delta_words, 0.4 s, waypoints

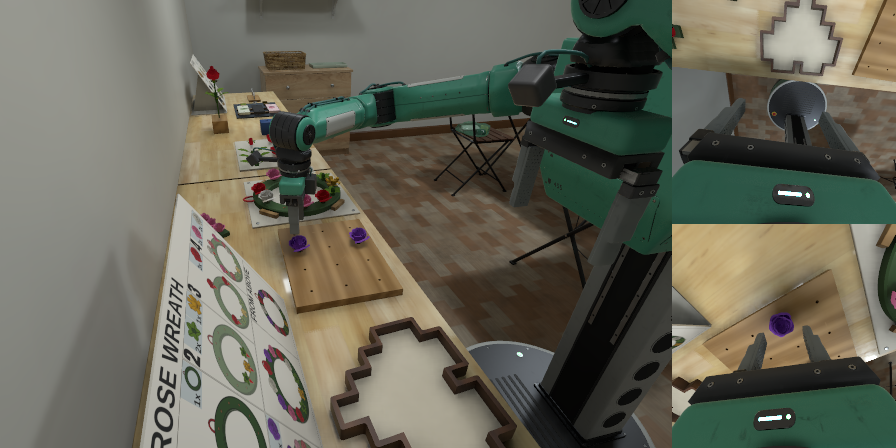R -86 423 725, 0 100 1, 7 -1 100, 54. L 237 194 338, 0 100 0, -22 0 98, 110. Camera 520, 0 51 86, 100 -1 0

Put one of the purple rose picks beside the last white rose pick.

R right 2 near 5 ccw 1 L right 0
